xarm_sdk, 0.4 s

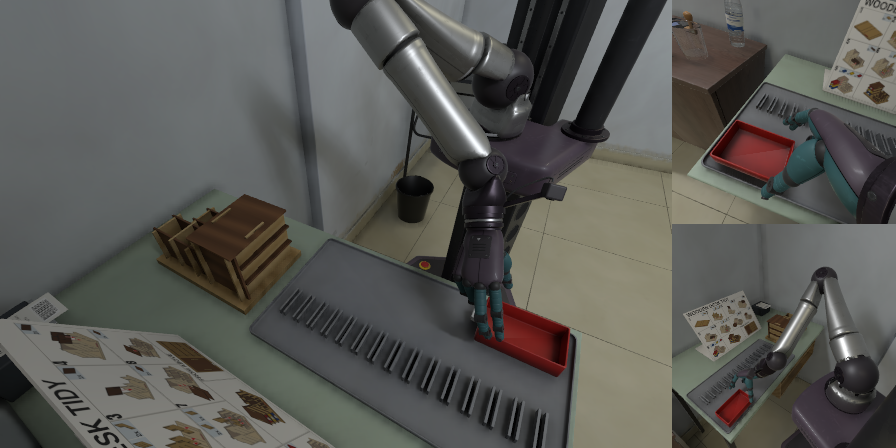R 359 258 69, -14 40 -91, 94 34 0, 96, tips 15 -11 123, 24 105 125, 6 105 126, -10 40 66, -22 39 60. Base. Camera 767 361 558, -44 -61 -66, -79 61 -5
arm.set_servo_cartesian([358.7, 257.8, 68.5, -179.9, -24.9, 109.8])
arm.set_gripper_position(850)
arm.move_thumb(14.9, -11.2, 123.3)
arm.move_index(24.1, 104.8, 124.6)
arm.move_middle(6.2, 104.6, 125.5)
arm.move_ring(-9.7, 40.0, 66.2)
arm.move_little(-21.7, 38.7, 59.6)
base.move(0.0, 0.0, 0.0)

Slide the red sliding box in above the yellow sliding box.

arm.set_servo_cartesian([358.3, 259.0, 57.8, -180.1, -25.1, 110.0])
arm.move_thumb(15.0, -11.2, 123.4)
arm.move_index(24.1, 105.0, 125.1)
arm.move_middle(6.1, 104.4, 125.5)
arm.move_ring(-9.8, 40.0, 66.3)
arm.move_little(-21.5, 38.7, 59.6)
base.move(0.0, -0.1, 0.0)
